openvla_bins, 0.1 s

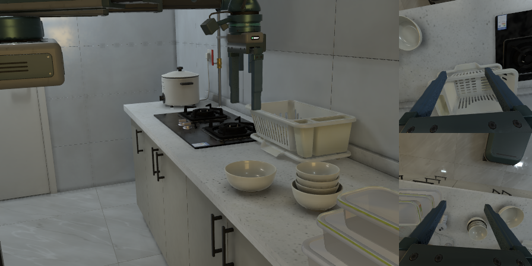R 94 -67 850, 3 97 25, -39 -22 89, 80. L 170 -236 1495, 3 97 25, -28 -23 93, 80. Camera 489, -3 -97 -25

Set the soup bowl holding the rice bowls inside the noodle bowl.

140 126 133 128 112 123 255 134 132 111 128 144 131 255
